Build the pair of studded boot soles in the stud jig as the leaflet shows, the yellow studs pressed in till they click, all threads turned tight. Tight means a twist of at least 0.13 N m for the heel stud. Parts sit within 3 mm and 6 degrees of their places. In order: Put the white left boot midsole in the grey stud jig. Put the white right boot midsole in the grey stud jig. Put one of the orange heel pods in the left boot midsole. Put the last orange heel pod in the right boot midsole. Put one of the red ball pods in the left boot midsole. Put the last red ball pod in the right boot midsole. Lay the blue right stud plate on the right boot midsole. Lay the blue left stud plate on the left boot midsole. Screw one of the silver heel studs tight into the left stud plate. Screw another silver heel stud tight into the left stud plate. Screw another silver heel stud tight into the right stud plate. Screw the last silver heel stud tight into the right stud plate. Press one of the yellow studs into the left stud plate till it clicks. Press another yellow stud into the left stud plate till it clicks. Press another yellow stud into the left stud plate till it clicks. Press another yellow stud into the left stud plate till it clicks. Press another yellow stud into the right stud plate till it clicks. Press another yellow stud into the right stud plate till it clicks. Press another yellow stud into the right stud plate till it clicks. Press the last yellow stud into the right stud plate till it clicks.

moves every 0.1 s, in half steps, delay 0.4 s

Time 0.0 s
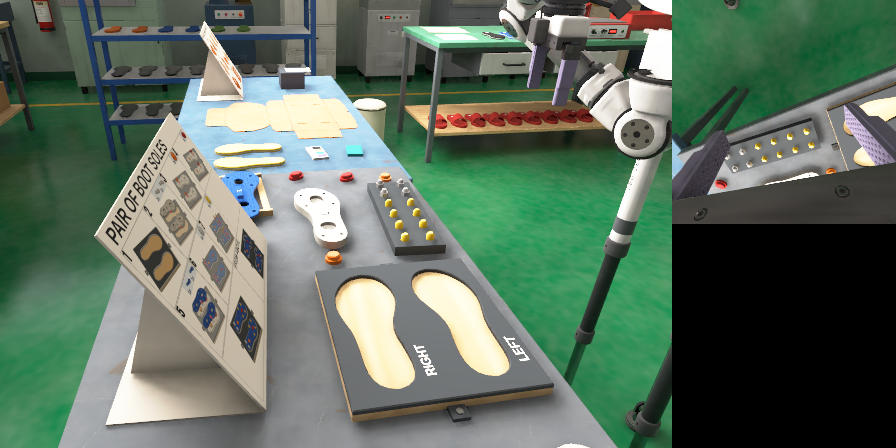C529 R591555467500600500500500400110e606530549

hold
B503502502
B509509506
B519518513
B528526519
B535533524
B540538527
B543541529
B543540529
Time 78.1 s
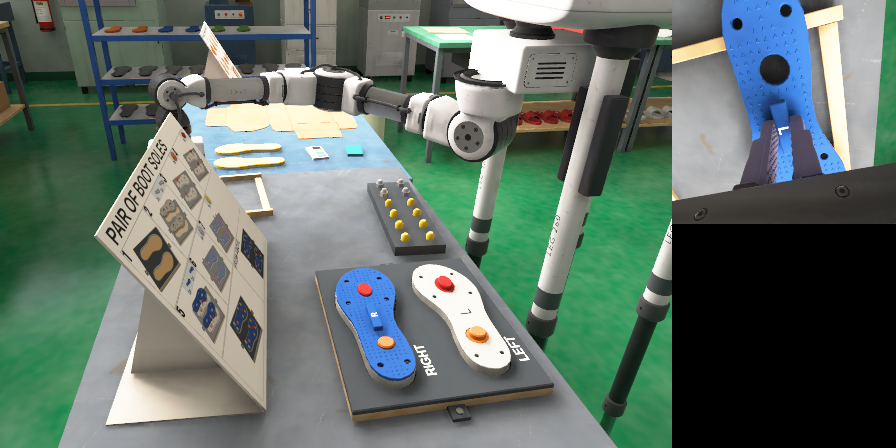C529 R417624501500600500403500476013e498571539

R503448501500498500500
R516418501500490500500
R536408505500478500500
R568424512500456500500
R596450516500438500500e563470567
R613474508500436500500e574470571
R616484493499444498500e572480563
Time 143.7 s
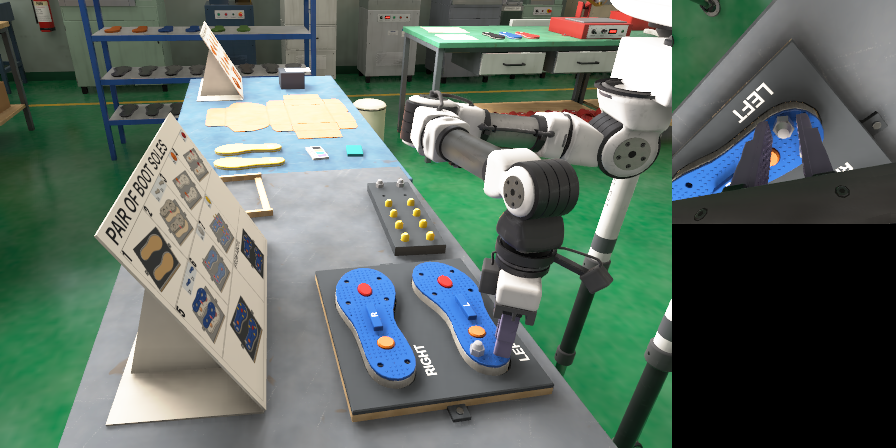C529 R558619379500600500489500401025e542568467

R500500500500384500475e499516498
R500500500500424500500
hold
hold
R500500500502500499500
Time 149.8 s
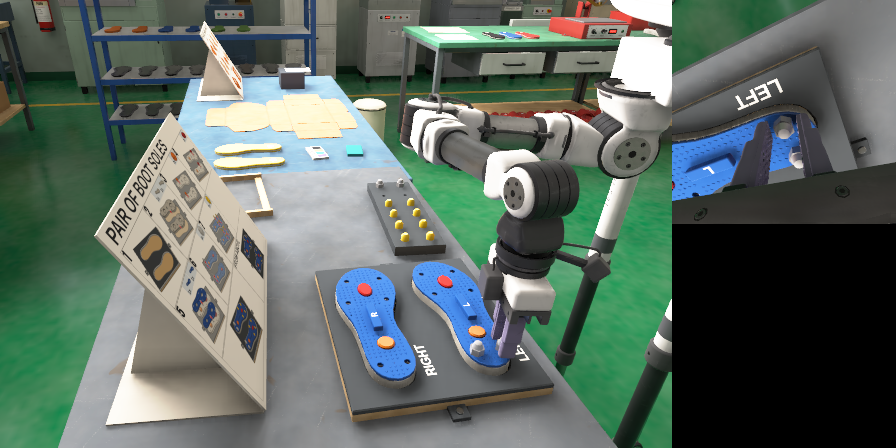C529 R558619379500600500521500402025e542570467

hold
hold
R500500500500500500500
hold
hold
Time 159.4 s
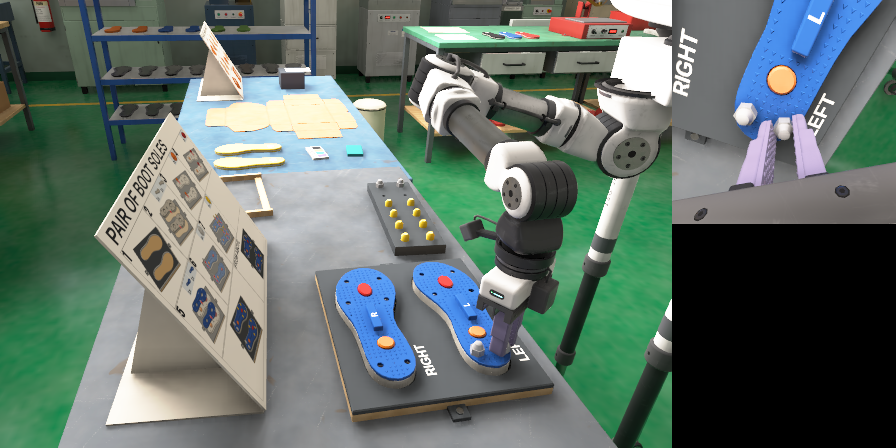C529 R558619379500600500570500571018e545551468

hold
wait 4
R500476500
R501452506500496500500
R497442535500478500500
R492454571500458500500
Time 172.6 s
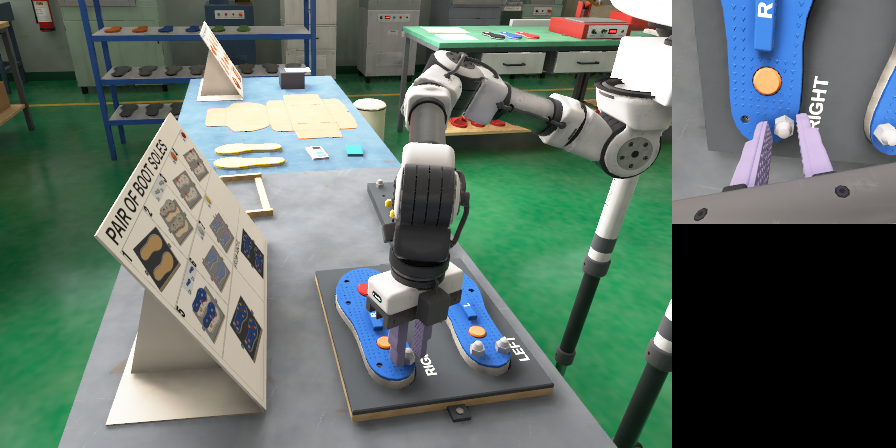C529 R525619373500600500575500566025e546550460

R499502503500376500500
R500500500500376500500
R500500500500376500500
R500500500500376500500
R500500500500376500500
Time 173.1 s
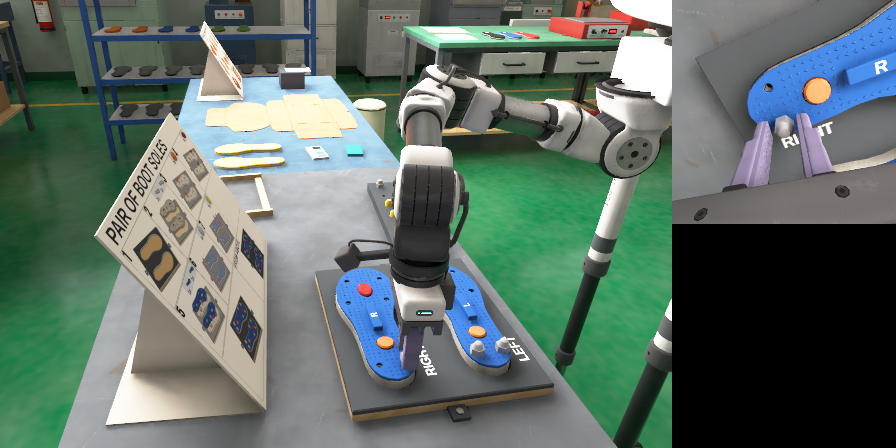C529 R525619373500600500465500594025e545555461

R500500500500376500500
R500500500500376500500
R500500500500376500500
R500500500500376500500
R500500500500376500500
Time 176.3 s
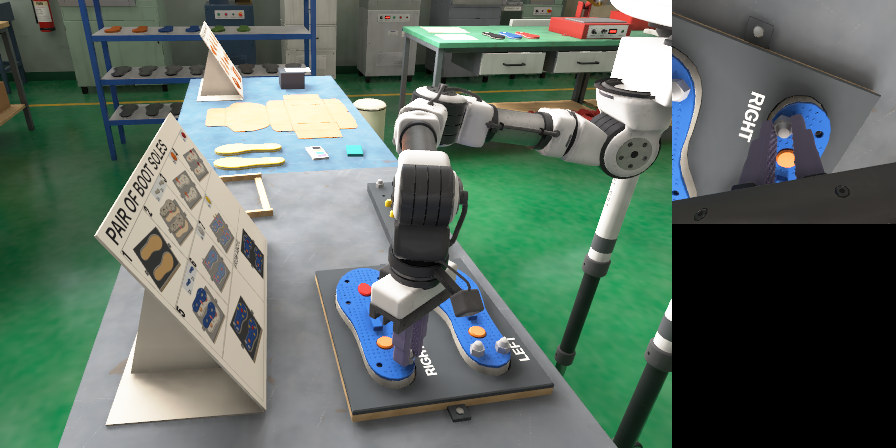C529 R525618373501600500415500448016e543562461

R500500500501624502500
R500500500500624500500
R500500500500624500500
R500500500500624500500
R500500500500624500500
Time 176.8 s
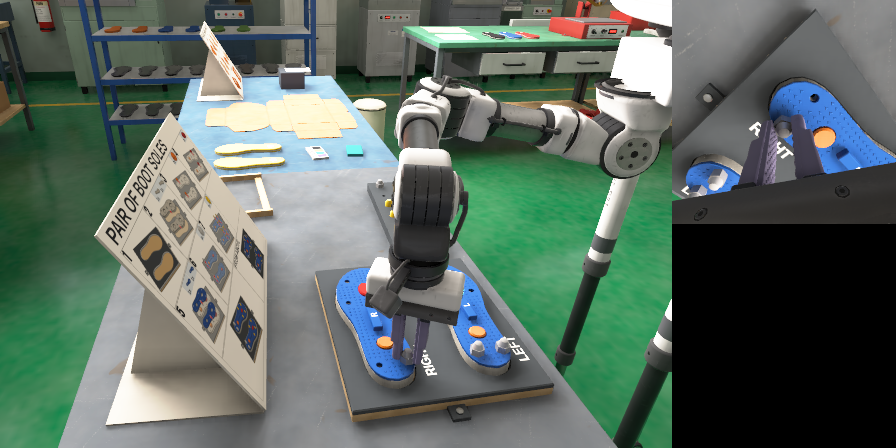C529 R525619373500600500420500561016e544558461

R500500500500624500500e504488498
R500500500500624500500
R500500500500624500500
R500500500500624500500
R500500500500624500500
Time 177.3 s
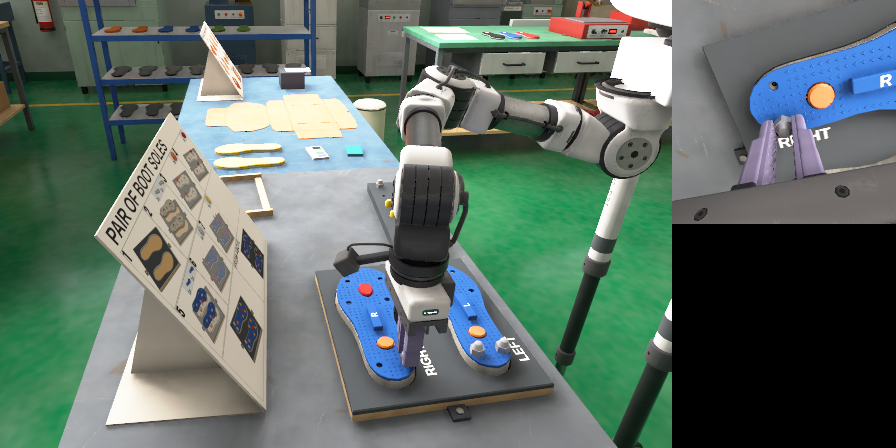C529 R525619373500600500506500600016e545554460

R500500500500616500510
R500500500500576500509
R500500500500532500500
hold
R500500500500492500500
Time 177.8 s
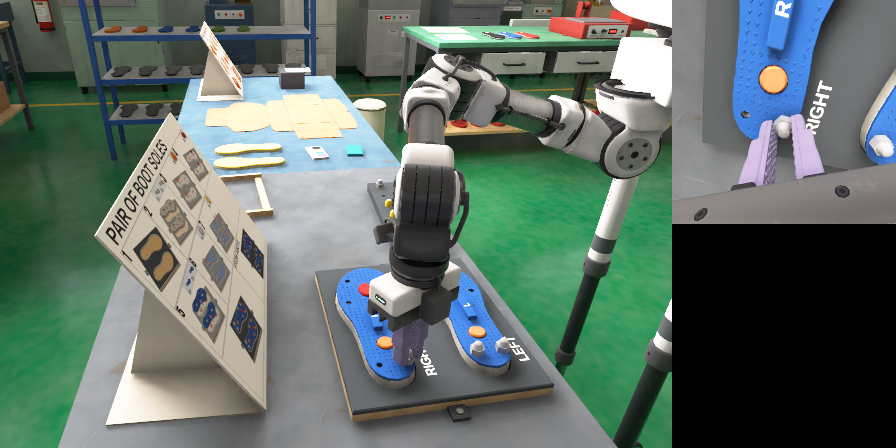C529 R525619373500600500595500532016e547549459

R500500500500450500500
R500500500500406500500
R500500500500382500500
R500500500500376500500
R500500500500376500500
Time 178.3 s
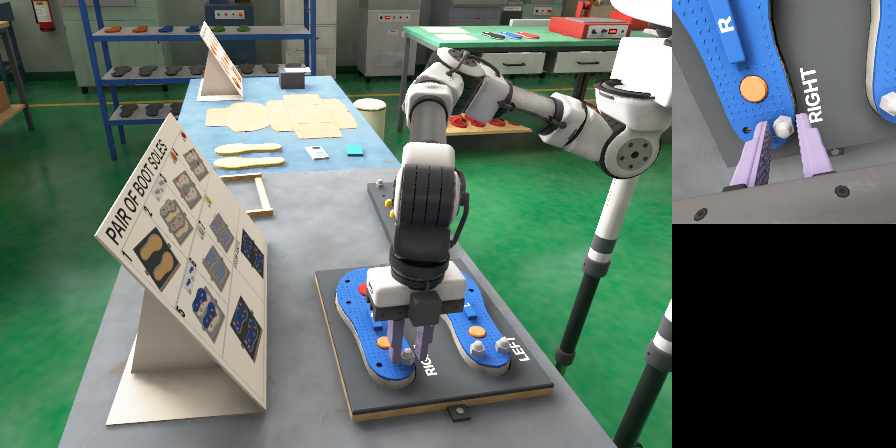C529 R525619373500600500595500531025e547548459

R498502501500376500500
R498500501501376502500
R500500500500376500500
R502500499500376500500
R500502500500376500500
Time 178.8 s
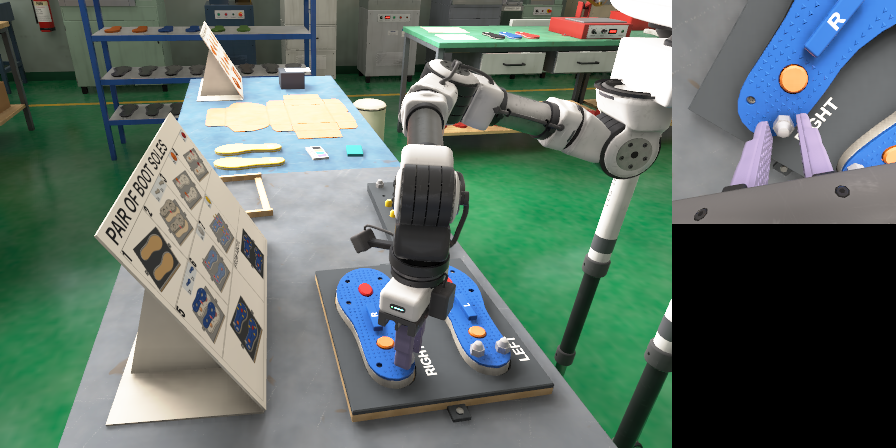C529 R525619373500600500530500595025e545554460

R500500500500376500500
R500500500500376500500
R500500500500376500500
R500500500500376500500
R500500500500376500500
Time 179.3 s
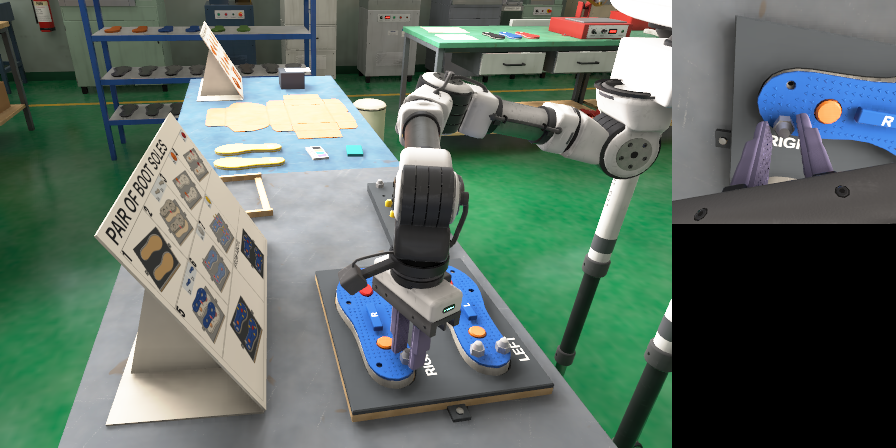C529 R525619373500600500429500570025e544558461

R500500500500376500500
R500500500500376500500
R500500500500376500500
R500500500500376500500
R500500500500376500500
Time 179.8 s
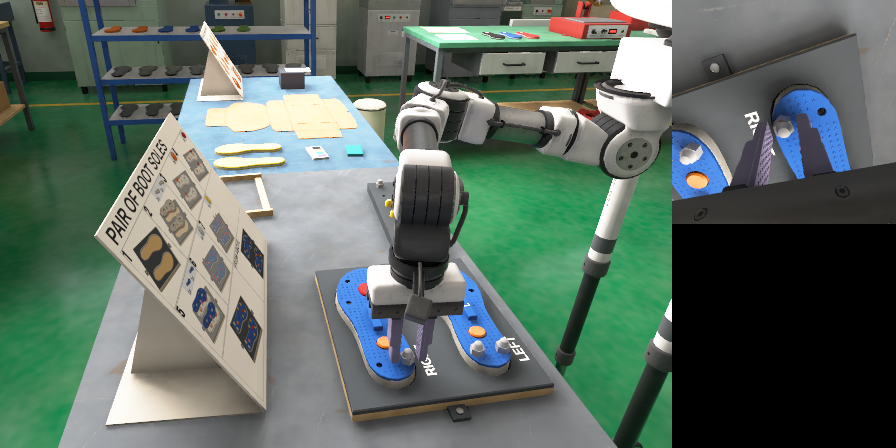C529 R525619373500600500405500469025e543562461

R500502500500376500500
R500502500500376500500
R500500500500376500500
R500498500502384499475
R500500500502424499500
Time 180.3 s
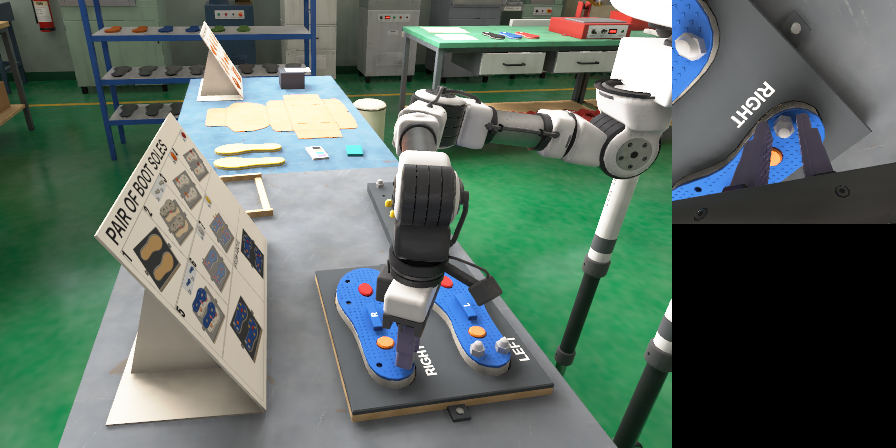C529 R525619373500600500483500401025e543565461

hold
hold
R500500500500500500500
hold
hold
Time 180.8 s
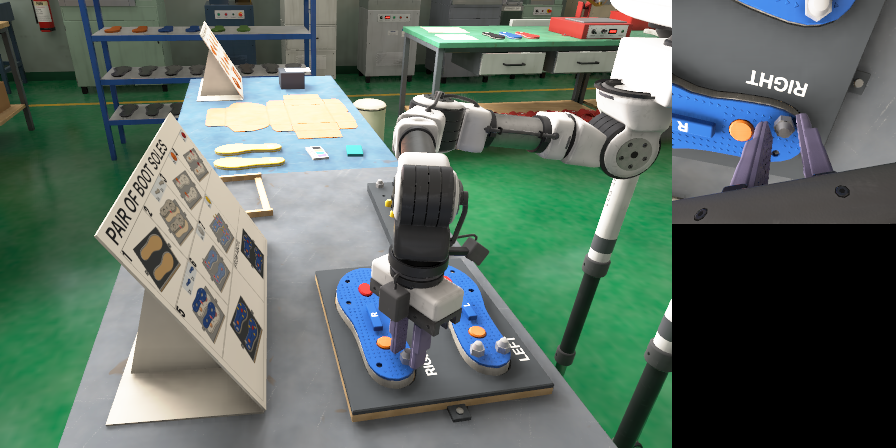C529 R525619373500600500565500424017e543566460

R500500500498548501500
R500500500501598502500
R500500500500622500500
R500500500500624500500
R500500500500624500500
R500500500500624500500
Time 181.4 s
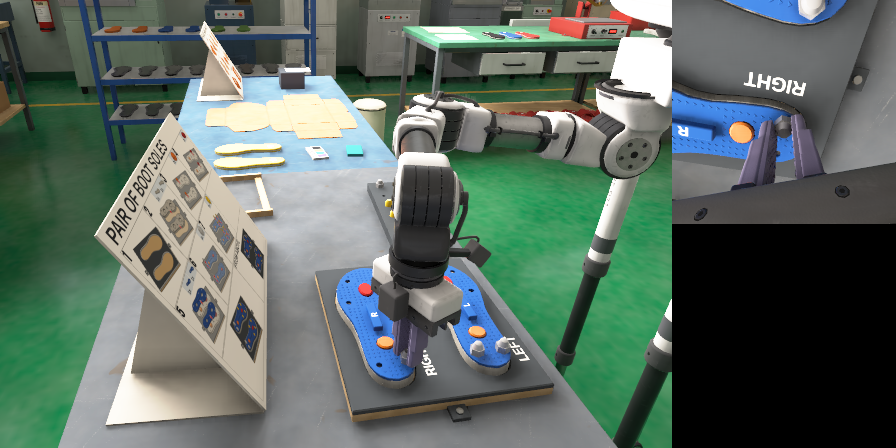C529 R525619373500600500528500404016e543565461

R500500500500624500500e501494502
R500500500501624502500
R500500500501624502500
R500500500500624500500
R500500500500624500500
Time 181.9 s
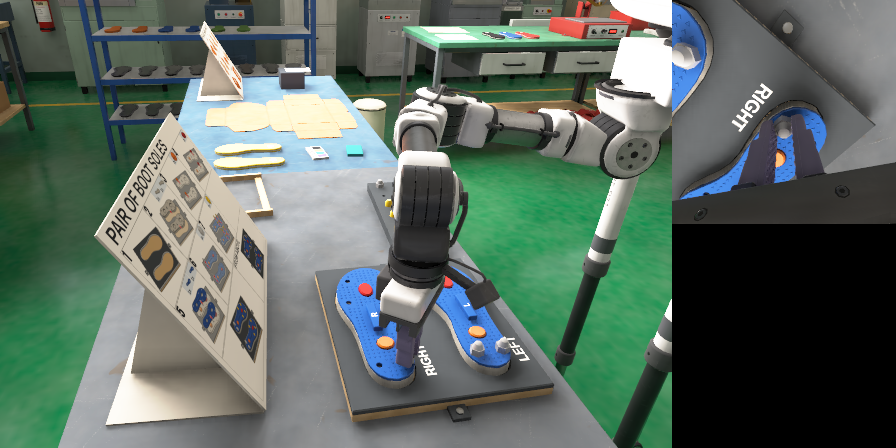C529 R525619373500600500428500431016e543563461

R500500500500624500500
R500500500500624500500
R500500500500624500500
R500500500500624500500
R500500500501624502500e503490501
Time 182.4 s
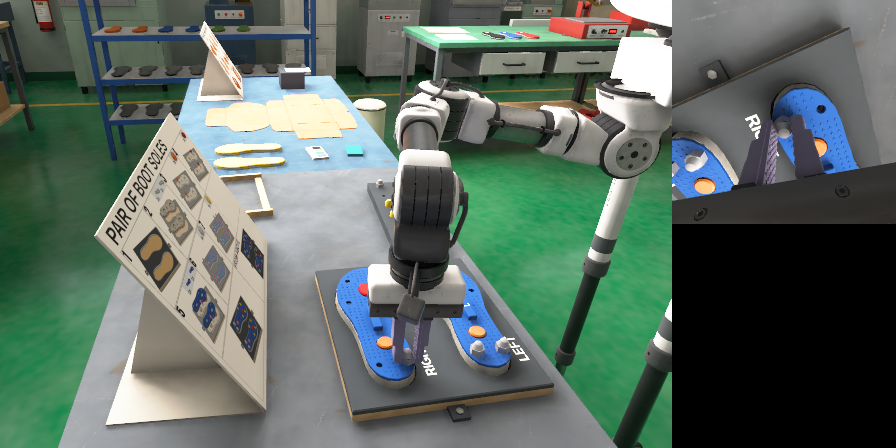C529 R525619373500600500402500521016e544560461

R500500500501624502500
R500500500500624500500
R500500500500624500500
R500500500500624500500
R500500500500624500500
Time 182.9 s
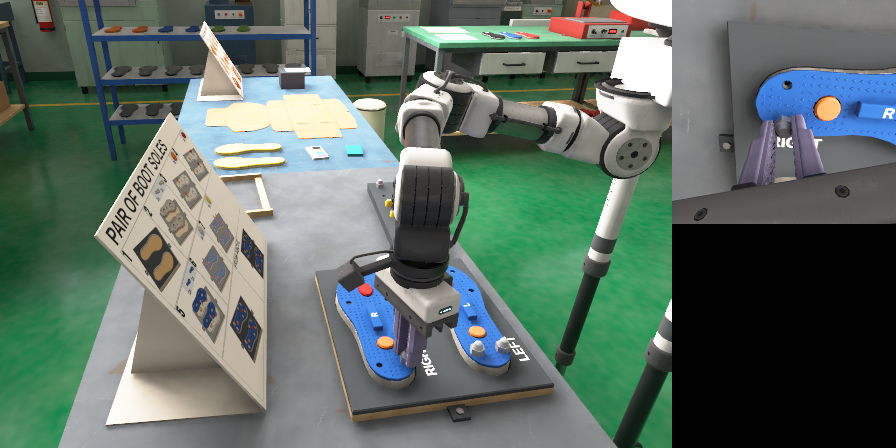C529 R525619373500600500484500599016e544557460

R500500500500624500500
R500500500500624500500
R500500500500616500510
R500500500500576500509
R500500500500532500500
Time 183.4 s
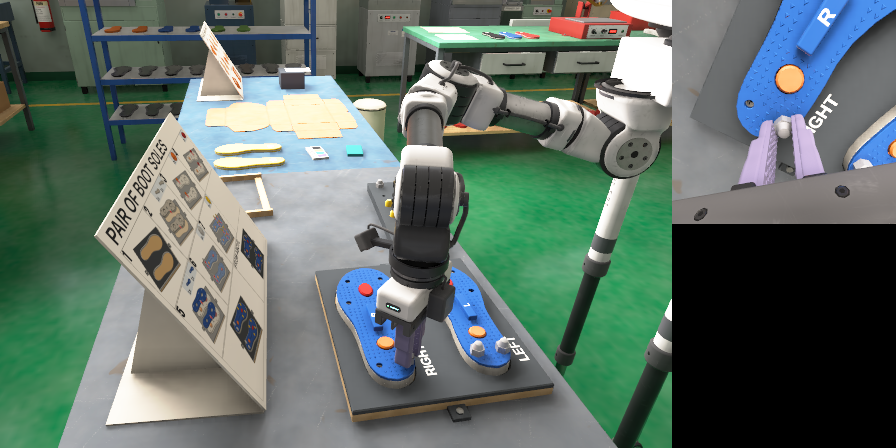C529 R525619373500600500573500568016e546551460

hold
R500500500500492500500
R500500500500450500500
R500500500500406500500
R500500500500382500500
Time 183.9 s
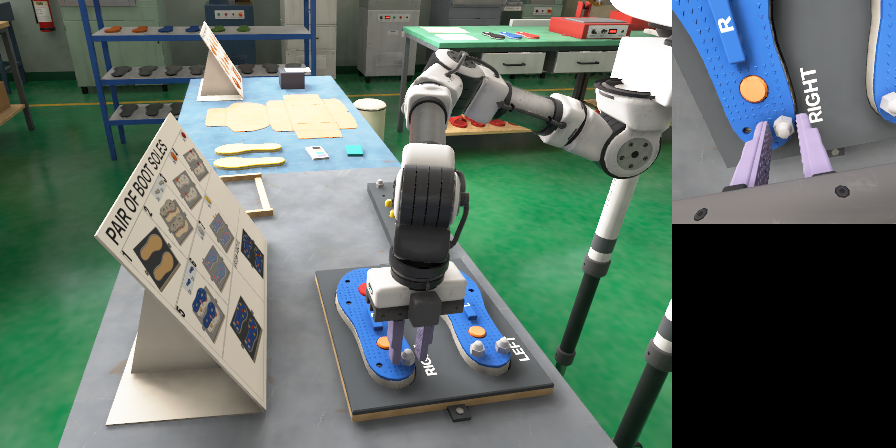C529 R525619373500600500598500518025e547548459

R500500500500378500500
R498500501501376502500
R498500501500376500500
R500500500500376500500
R500500500500376500500
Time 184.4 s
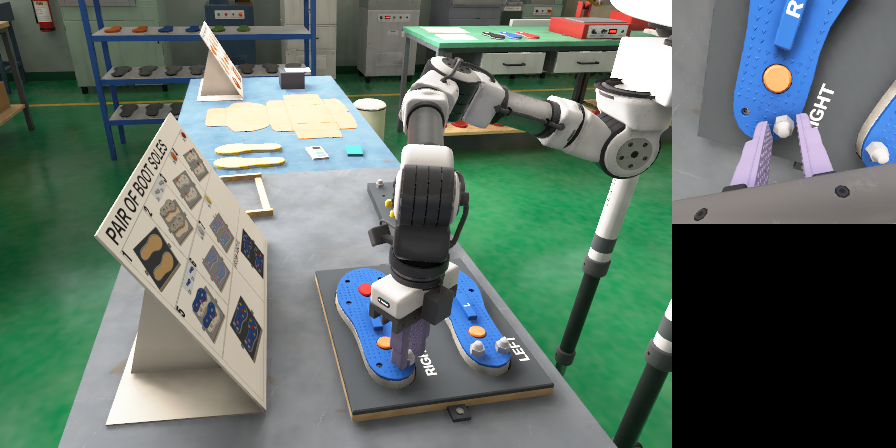C529 R525619373500600500559500581025e545552460

R500500500501376502500
R500502500500376500500
R500500500500376500500
R501500502500376500500
R500500500500376500500
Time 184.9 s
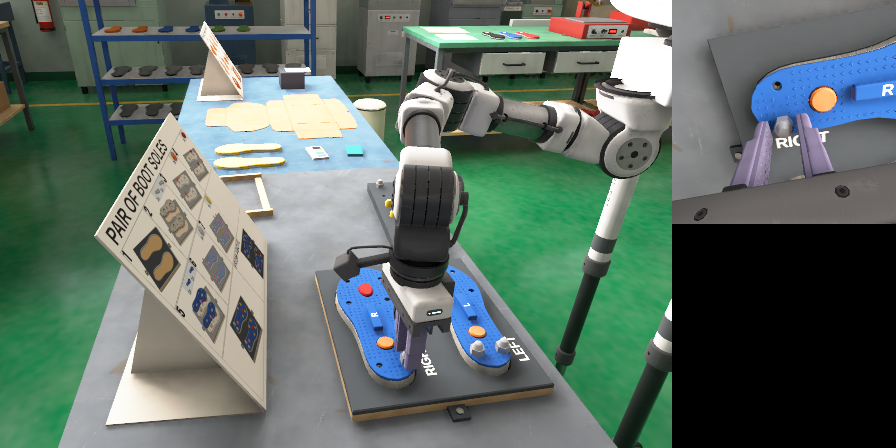C529 R525619373500600500456500590025e544557461

R500500500500376500500
R500500500500376500500
R500500500500376500500
R500500500500376500500
R500502500500376500500
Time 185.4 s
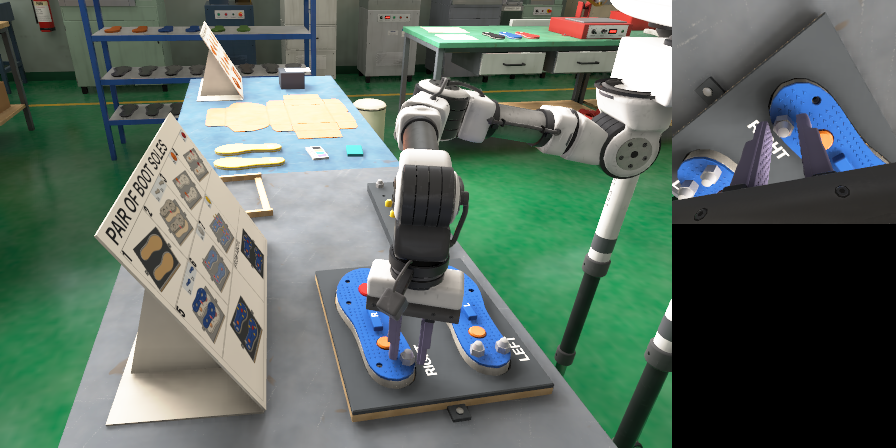C529 R525619373500600500400500502025e543561461

R500502500502376499500
R500500500502376499500
R500500500500376500500
R500500500500376500500
R500500500500376500500
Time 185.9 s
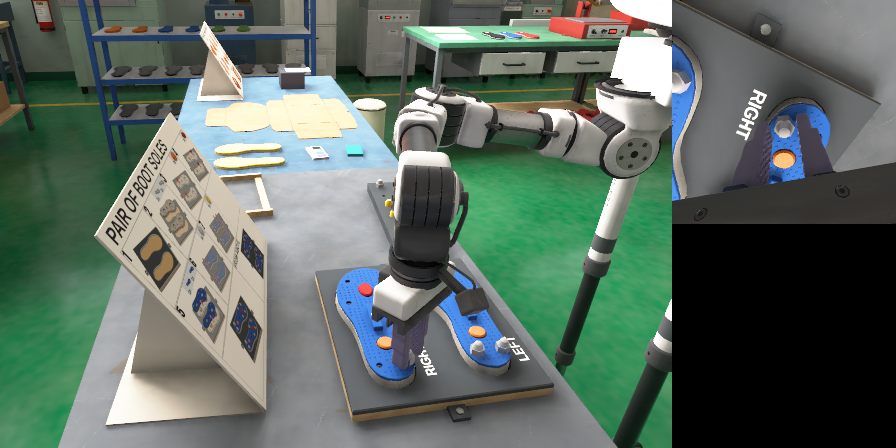C529 R525619373500600500452500412025e543564461

R502500499500384500475
R500500500500424500500
R500500500500468500500
hold
R500500500
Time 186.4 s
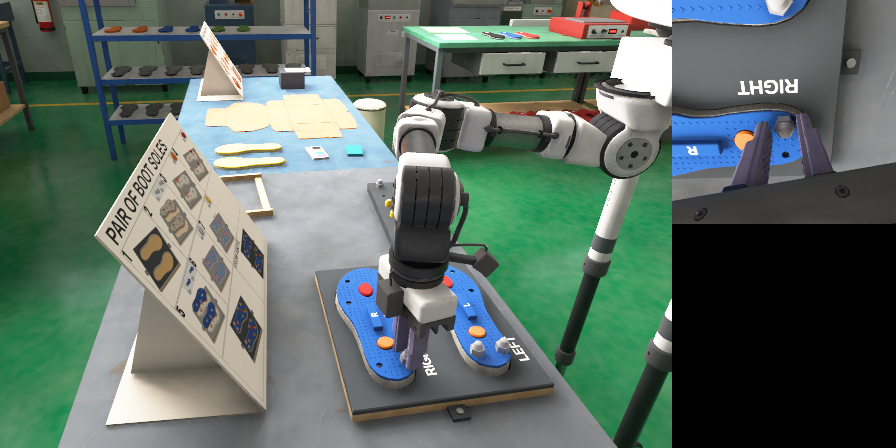C529 R525619373500600500554500416025e543566461

hold
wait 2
R500500500500548500500
R500500500500598500500
R500500500500622500500
R500500500500624500500
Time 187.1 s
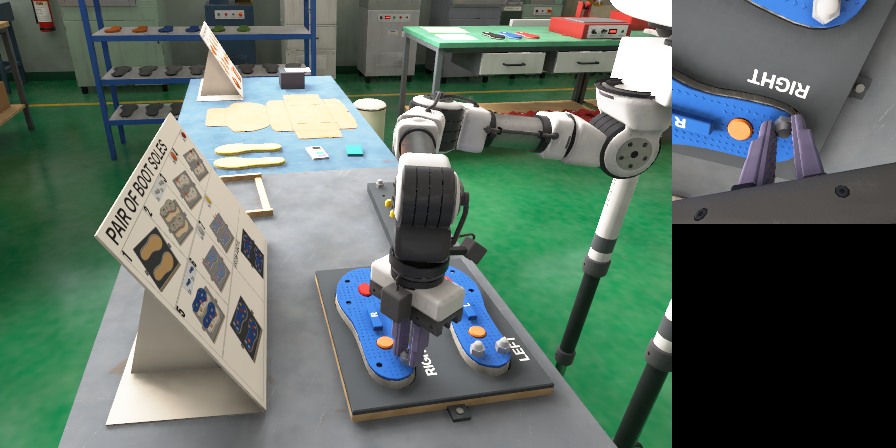C529 R525619373500600500566500425016e543566461

R500500500500624500500e501496502
R500500500500624500500
R500500500500624500500
R500500500500624500500
R500500500500624500500
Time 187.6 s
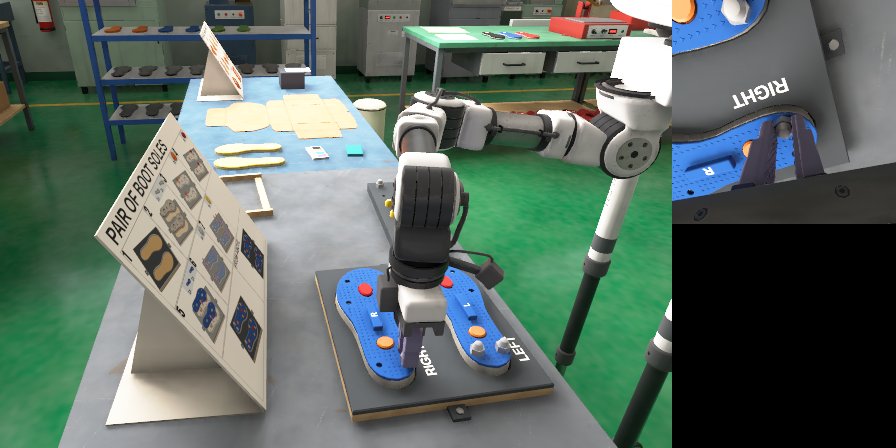C529 R525619373500600500485500401016e543564461

R500500500500624500500
R500500500500624500500
R500500500500624500500
R500500500500624500500
R500500500500624500500
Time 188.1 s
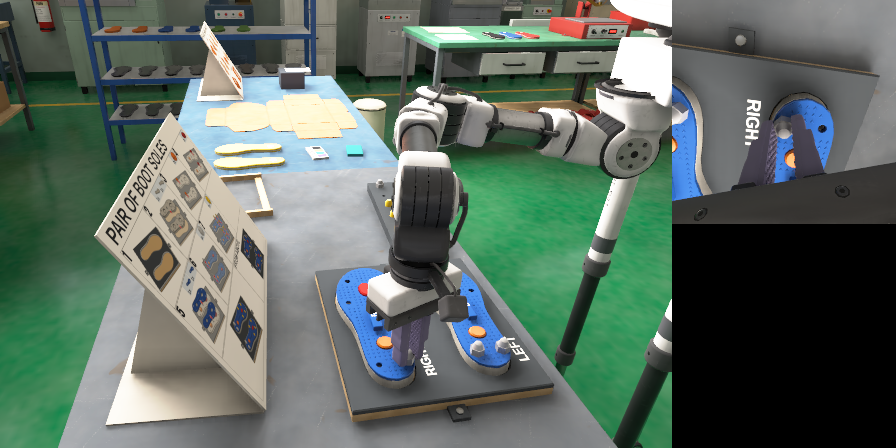C529 R525619373500600500405500467016e543562461

R500500500500624500500
R500500500500624500500e502490499
R500500500500624500500
R500500500500624500500
R500500500500624500500
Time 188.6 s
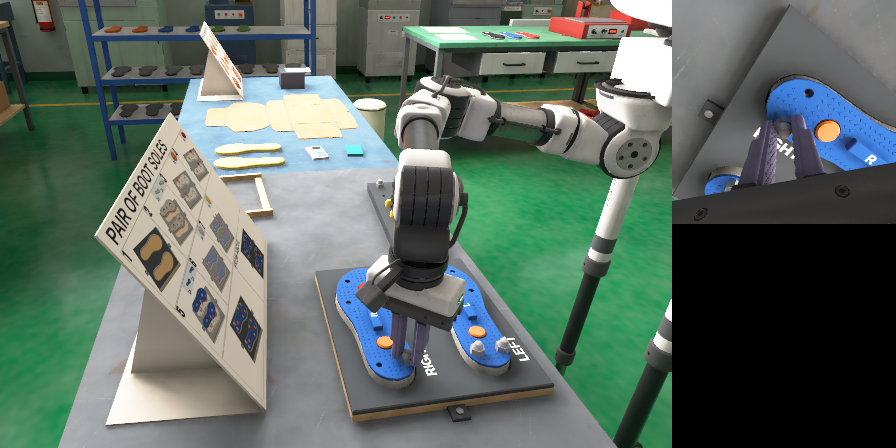C529 R525619373500600500427500569016e544558461

R500500500500624500500
R500500500500624500500
R500500500500624500500
R500500500500624500500
R500500500500616500510
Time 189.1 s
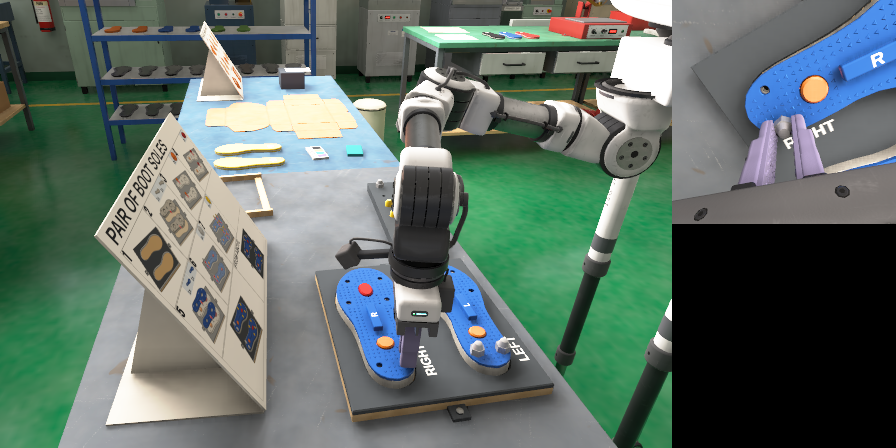C529 R525619373500600500538500593016e545554460

R500500500500576500509
R500500500500532500500
hold
hold
hold
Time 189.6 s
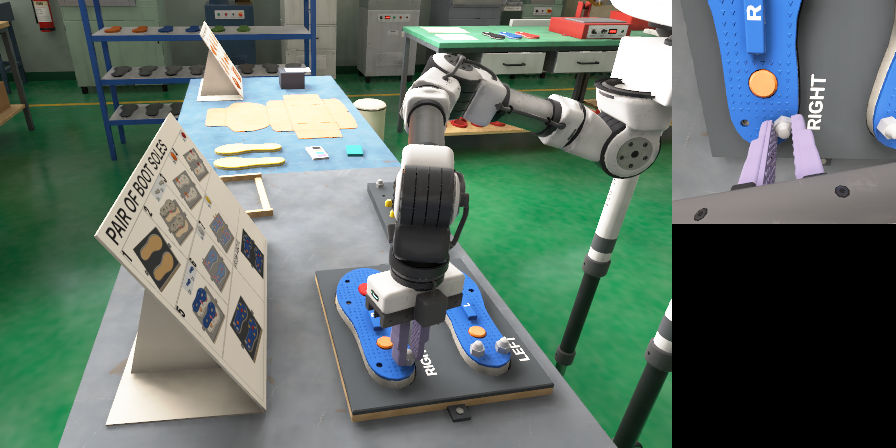C529 R525619373500600500597500525016e547549460

R499500498500492500500
R500500500500452500500
R500500500500406500500
R500500500500380500500
R500500500500376500500
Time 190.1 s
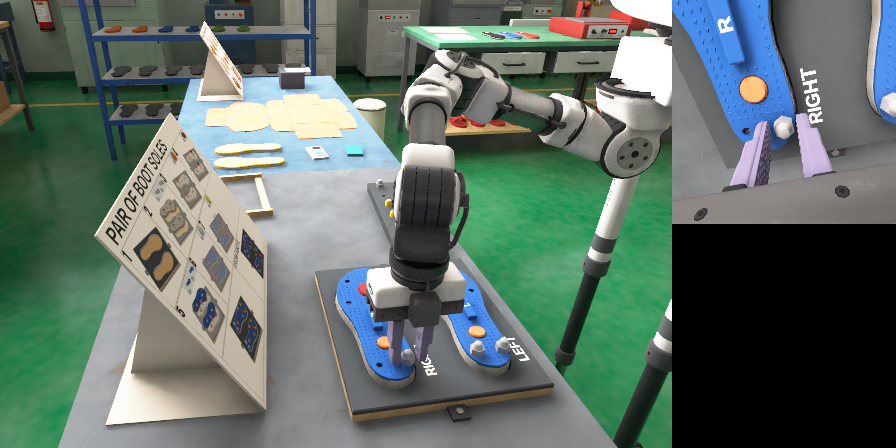C529 R525619373500600500598500520025e547549459

R500500500500376500500
R500500500500376500500
R498502501500376500500
R500500500500376500500
R501500502501376502500
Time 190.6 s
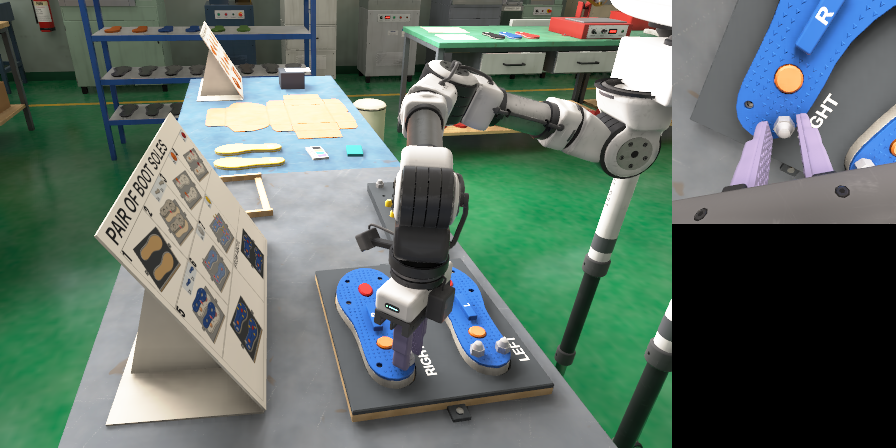C529 R525619373500600500540500592025e545554460

R500500500500376500500
R500500500500376500500
R500502500500376500500
R500500500500376500500
R500500500500376500500
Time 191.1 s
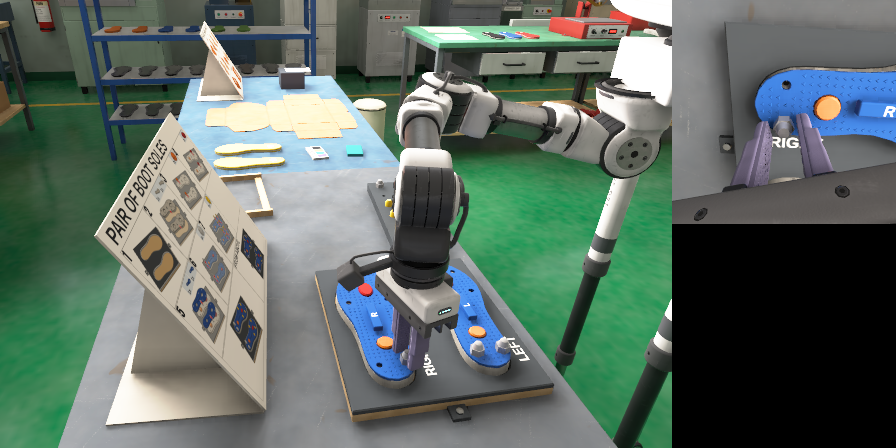C529 R525619373500600500437500577025e544558461

R500500500500376500500
R500500500500376500500
R500500500500376500500
R500500500500376500500
R500500500502376499500
